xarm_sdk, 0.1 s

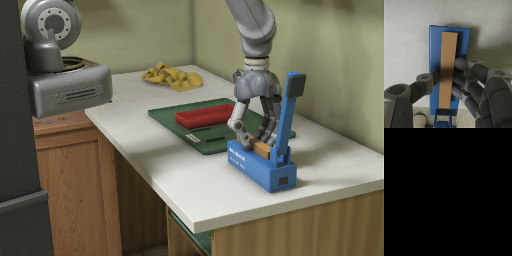R 468 -226 89, 0 0 -100, 97 -23 0, 22, tips 0 -26 175, 30 20 178, 0 19 178, -30 18 178. Camera -497 -1236 590, 57 76 -32, 79 -61 -3
arm.set_servo_cartesian([467.7, -225.8, 89.4, 179.8, 0.0, 76.6])
arm.set_gripper_position(123)
arm.move_thumb(0.0, -26.3, 175.4)
arm.move_index(30.3, 19.7, 177.6)
arm.move_middle(0.0, 19.0, 177.7)
arm.move_ring(-30.3, 18.4, 178.1)

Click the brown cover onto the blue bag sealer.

arm.set_servo_cartesian([467.7, -225.8, 90.3, 179.9, 0.0, 76.6])
arm.set_gripper_position(152)
arm.move_thumb(0.0, -28.7, 175.5)
arm.move_index(30.3, 22.9, 177.7)
arm.move_middle(0.0, 22.3, 177.8)
arm.move_ring(-30.3, 21.6, 178.1)
